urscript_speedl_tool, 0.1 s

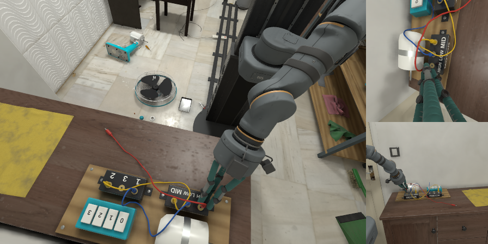R 108 492 54, -31 79 -52, -60 26 75, 14. Camera 594, 8 85 51, 100 -9 0

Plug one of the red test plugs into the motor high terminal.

speedl(in_tool([-0.037, 0.007, 0.020, -0.05, 0.01, -0.05]), a=5)
rq_move(240)
